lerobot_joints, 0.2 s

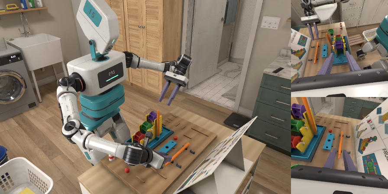R joints 73 35 -64 48 -62 79 -78, 626 -177 90, 9 76 -64, 99 -11 1, 30. L joints 68 38 -44 95 -73 91 -41, 463 73 209, -9 -70 -71, -99 12 0, 48. Torso joints 323. Camera 987 -792 832, -52 69 -51, 81 59 -3
{"right_j1.pos": 73.4, "right_j2.pos": 35.2, "right_j3.pos": -64.3, "right_j4.pos": 48.4, "right_j5.pos": -61.9, "right_j6.pos": 79.3, "right_j7.pos": -78.0, "right_grip.pos": 23, "left_j1.pos": 68.3, "left_j2.pos": 38.1, "left_j3.pos": -44.0, "left_j4.pos": 94.9, "left_j5.pos": -73.2, "left_j6.pos": 90.8, "left_j7.pos": -41.5, "left_grip.pos": 38, "t1.pos": 323.3}

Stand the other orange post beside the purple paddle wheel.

{"right_j1.pos": 73.6, "right_j2.pos": 34.7, "right_j3.pos": -64.4, "right_j4.pos": 47.2, "right_j5.pos": -62.1, "right_j6.pos": 79.2, "right_j7.pos": -78.0, "right_grip.pos": 23, "left_j1.pos": 68.3, "left_j2.pos": 38.0, "left_j3.pos": -44.1, "left_j4.pos": 94.8, "left_j5.pos": -73.2, "left_j6.pos": 90.8, "left_j7.pos": -41.5, "left_grip.pos": 38, "t1.pos": 323.3}
